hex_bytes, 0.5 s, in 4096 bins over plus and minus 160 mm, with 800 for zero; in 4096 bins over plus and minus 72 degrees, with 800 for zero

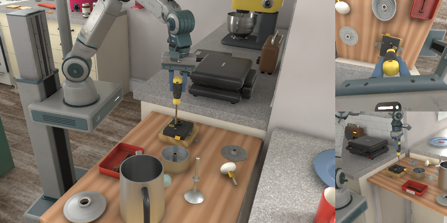R 46 430 934, 0 100 2, -99 0 12, 31. Base. Camera 1493, 1 49 87, 100 -3 0

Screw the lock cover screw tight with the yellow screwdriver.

80A8028017D47FC1BFCD2800800800
